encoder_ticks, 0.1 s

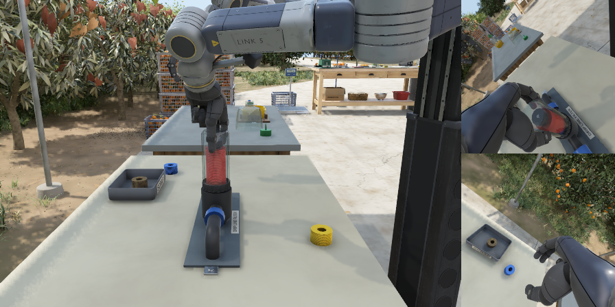R joints 76 96 -87 109 66 -70 59, 489 -349 296, -1 0 -100, 94 -35 0, 50, tips 15 14 124, 24 79 125, 6 80 125, -10 40 66, -21 40 59. L joints 15 77 -83 54 112 -82 -82, 515 5 187, 0 0 -100, 47 88 0, 50, tips 15 -15 124, 25 -79 125, 7 -79 125, -10 -43 56, -22 -42 51. Torso joints 691. Base. Camera 717 707 369, -31 -91 -27, -95 32 -1
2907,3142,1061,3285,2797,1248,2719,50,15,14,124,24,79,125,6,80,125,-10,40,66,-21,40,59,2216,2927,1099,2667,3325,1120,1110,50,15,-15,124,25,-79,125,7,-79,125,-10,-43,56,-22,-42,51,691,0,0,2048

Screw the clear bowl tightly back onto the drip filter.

2908,3143,1063,3287,2798,1247,2719,50,15,14,124,24,79,125,6,80,125,-10,40,66,-21,40,59,2113,2953,1090,2515,3350,975,877,35,16,-34,121,24,-69,124,7,-69,123,-10,-44,56,-21,-41,52,690,0,0,2048
